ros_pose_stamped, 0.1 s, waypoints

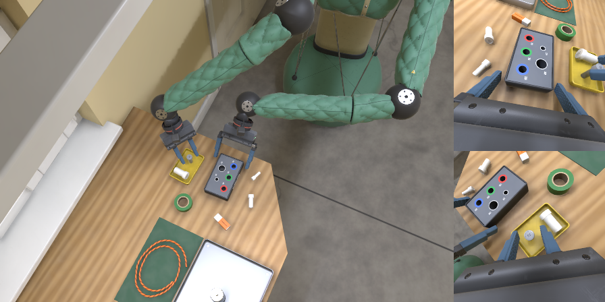R 935 -424 52, 38 43 -82, 75 -67 0, 44. L 894 -281 22, 76 -9 -64, -11 -99 0, 110. Camera 1464 -39 1496, -37 -17 -91, -29 96 -6
right_pose: {position: {x: 0.9348, y: -0.4238, z: 0.0515}, orientation: {x: -0.871, y: -0.390, z: -0.273, w: 0.123}}
right_gripper: {position: 0.0436}
left_pose: {position: {x: 0.8941, y: -0.2808, z: 0.0221}, orientation: {x: 0.905, y: -0.052, z: 0.422, w: 0.024}}
left_gripper: {position: 0.1097}

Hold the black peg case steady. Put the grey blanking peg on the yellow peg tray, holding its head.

right_pose: {position: {x: 0.9288, y: -0.4293, z: 0.1135}, orientation: {x: -0.870, y: -0.392, z: -0.273, w: 0.120}}
left_pose: {position: {x: 0.8446, y: -0.2744, z: 0.0516}, orientation: {x: 0.905, y: -0.059, z: 0.420, w: 0.024}}
left_gripper: {position: 0.1100}
